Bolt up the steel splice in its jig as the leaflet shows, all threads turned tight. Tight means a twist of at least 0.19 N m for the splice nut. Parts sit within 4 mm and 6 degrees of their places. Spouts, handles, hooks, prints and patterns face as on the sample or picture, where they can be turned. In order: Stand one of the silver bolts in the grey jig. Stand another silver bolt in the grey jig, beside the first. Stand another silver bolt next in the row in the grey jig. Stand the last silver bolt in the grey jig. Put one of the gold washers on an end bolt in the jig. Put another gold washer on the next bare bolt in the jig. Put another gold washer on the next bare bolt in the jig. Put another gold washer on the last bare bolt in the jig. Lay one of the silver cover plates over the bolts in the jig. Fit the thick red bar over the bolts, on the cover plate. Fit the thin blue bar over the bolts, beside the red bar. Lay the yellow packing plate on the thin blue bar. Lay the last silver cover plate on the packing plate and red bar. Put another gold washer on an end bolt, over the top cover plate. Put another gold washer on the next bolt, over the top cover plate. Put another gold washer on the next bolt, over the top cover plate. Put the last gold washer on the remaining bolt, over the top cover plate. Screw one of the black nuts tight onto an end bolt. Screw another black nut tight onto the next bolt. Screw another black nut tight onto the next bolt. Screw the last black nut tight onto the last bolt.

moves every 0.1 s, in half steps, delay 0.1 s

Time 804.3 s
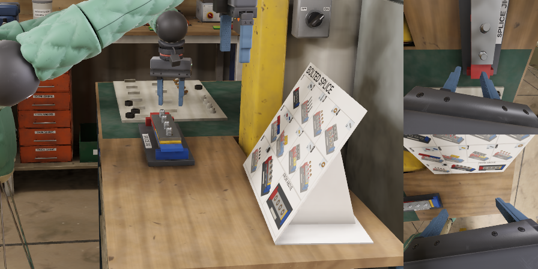C517 R517563585500600500528500404110e411564544 L481622709500600500400500509045e442565827

L504498610500526500500
L506498612500524500500
L506498612502524500500
L506498612502524500500
L504498610500526500500e453522573
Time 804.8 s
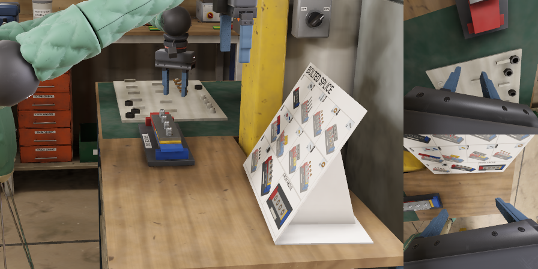C517 R517563585500600500528500404110e411564544 L483623738501600500405501532045e431571851

L504498612500526502500e451520569
L506496612500524500500
L506498610500524500500
L506498610500524500500
L506498612502524500500e451518551
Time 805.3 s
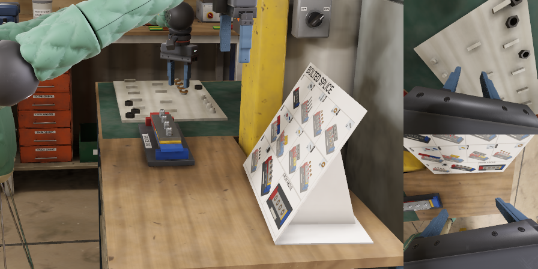C517 R517563585500600500528500404110e411564544 L485623767500600499415500552045e416576871

L506498612502524500500
L506496608500524500500
L506498612500526500500
L504500608500524500500e453520539
L504504602500522500500e457516533
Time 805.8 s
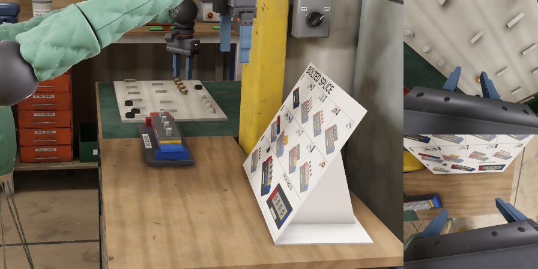C517 R517563584500600500528500404110e411564544 L487623796500600500429500571045e401582885

L503510572500516500500
L501516542502510500500
L500510516
L498502506
hold
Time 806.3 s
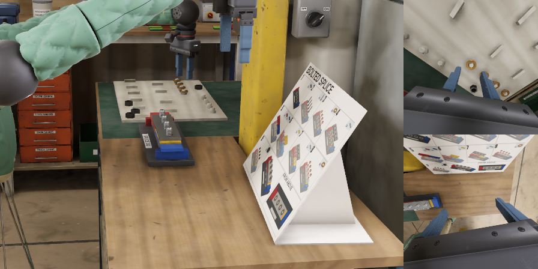C517 R517563584500600500528500404110e411564544 L488626810500600500437500578045e393585891

hold
L496516502
L496536502
L496548502
L498548500
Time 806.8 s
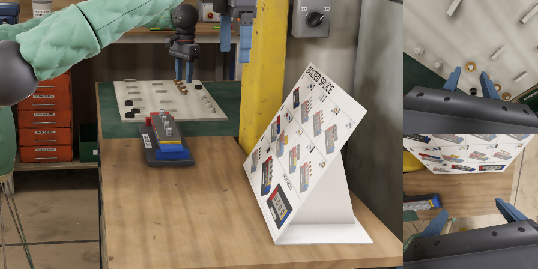C517 R517563585500600500528500404110e411564544 L488631810500600500437500577045e392587892

L498536500
L498522500
L496508502
hold
hold
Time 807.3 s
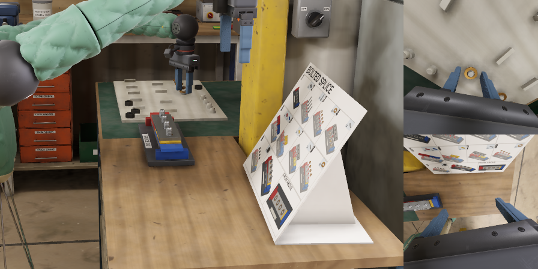C517 R517563584500600500528500404110e411564544 L488639810500600500437500577045e392591892

L498498500500500500460
L498498500500500500460
L498498500500500500461
hold
hold
hold
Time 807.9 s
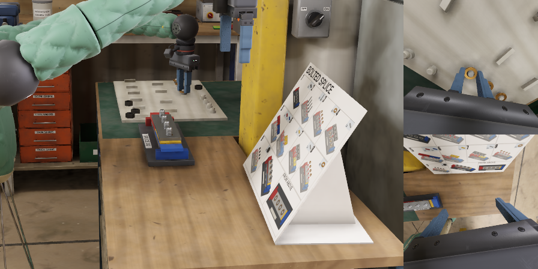C517 R517563584500600500528500404110e411564544 L488639810500600500437500577027e392591892

L498470498e508486494
L496446486498496498500e514474488
L495442454500488498500
L495460420500480500500
L494474398500476500500
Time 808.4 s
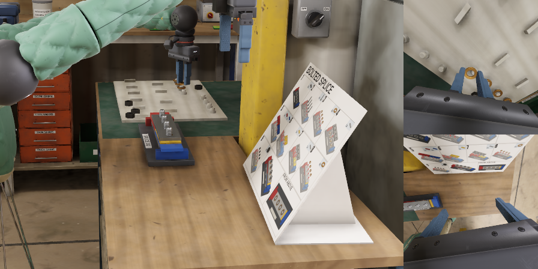C517 R517563584500600500528500404110e411564544 L488630803501600500432500574027e394586891

L494484392500474500500e567480447
L494488394498474500500e567480443
L494488394498474500500e567484441
L492488392498474500500e569484435
L492490392500474500500
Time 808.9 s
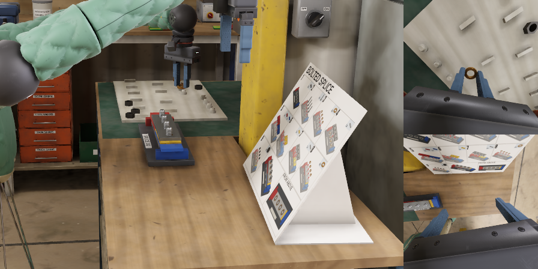C517 R517563585500600500528500404110e411564544 L487626774500600500417500555027e410580878

L492488392500474500500
L494488390500472500500
L494488390498472498500e563480419
L494488392498474498500
L492486394498474500500
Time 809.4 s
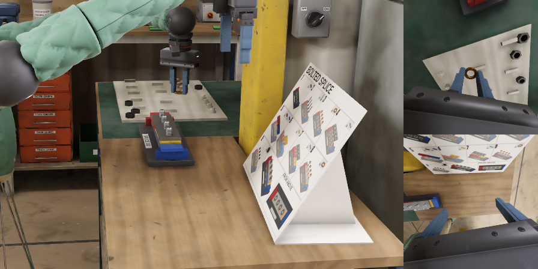C517 R517563584500600500528500404110e411564544 L486624745500600500406500533027e426574859

L492488392500474500500
L494488392500474500500
L492488392500474498500e546480405
L492488392498474498500e542480403
L492488392498474500500e540482399
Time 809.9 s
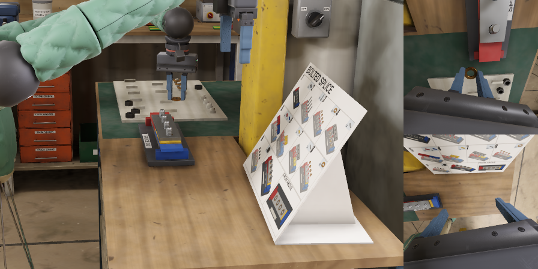C517 R517563584500600500528500404110e411564544 L484621716500600500400500510027e438568837

L494488392498474500500
L494488392500474498500
L492488390500474498500
L492488392500474500500
L494488396498474500500
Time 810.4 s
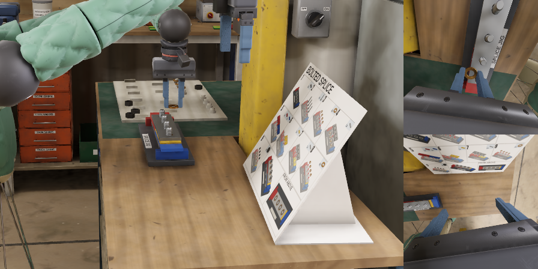C517 R517563584500600500528500404110e411564544 L483619687500600500401500486027e447562811

L494488394498474500500
L492488394500474498500
L492492402500476498500
L495502426498482498500
L497512460498488500500
